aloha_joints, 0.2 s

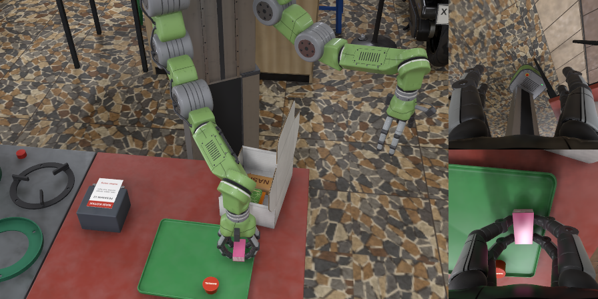R joints -3 2 49 35 33 -104 -30, 543 -172 24, 0 0 -100, 41 91 0, 28, tips 18 -21 147, 18 22 146, -18 22 146, -18 -22 146. L joints 30 -31 83 53 133 131 -133, 405 386 145, 1 0 -100, 57 -82 0, 126, tips 18 74 147, 18 -74 147, -18 -74 147, -18 74 147. Torso joints 842. Base. Camera 1348 -449 1179, -70 22 -68, 33 94 -4
[0.530, -0.540, 1.441, 0.919, 2.315, 2.284, -2.322, 1.00, 0.018, 0.074, 0.147, 0.018, -0.074, 0.147, -0.018, -0.074, 0.147, -0.018, 0.074, 0.147, -0.054, 0.036, 0.855, 0.616, 0.575, -1.822, -0.523, 0.22, 0.018, -0.021, 0.147, 0.018, 0.022, 0.146, -0.018, 0.022, 0.146, -0.018, -0.022, 0.146, 0.842, 0.000, 0.000, 0.000]

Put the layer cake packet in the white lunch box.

[0.531, -0.542, 1.442, 0.920, 2.316, 2.284, -2.323, 1.00, 0.018, 0.074, 0.147, 0.018, -0.074, 0.147, -0.018, -0.074, 0.147, -0.018, 0.074, 0.147, -0.054, -0.013, 0.945, 0.637, 0.616, -1.909, -0.476, 0.09, 0.018, -0.010, 0.142, 0.018, 0.006, 0.141, -0.018, 0.006, 0.141, -0.018, -0.006, 0.141, 0.842, 0.000, 0.000, 0.000]
